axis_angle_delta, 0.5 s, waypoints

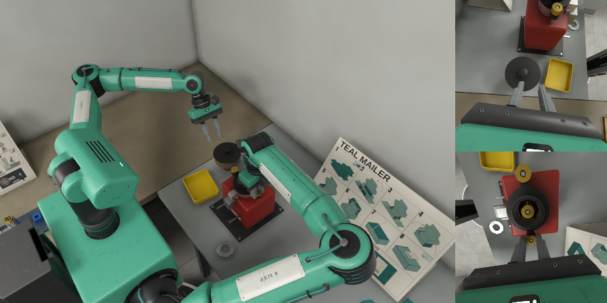R 488 -33 177, 0 0 -100, 100 8 0, 21. L 530 264 154, -4 -51 -86, -100 8 0, 31. Base. Camera 62 -536 1142, 36 55 -76, 80 -59 -5

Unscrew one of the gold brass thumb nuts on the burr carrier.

right position: 0.0 0.0 0.0; rotation: 0.00 0.00 1.00 60.3; gripper: 0.0
left position: 0.3 -0.5 3.4; rotation: 0.74 -0.17 -0.65 20.6
base: 0.0 0.0 0.0
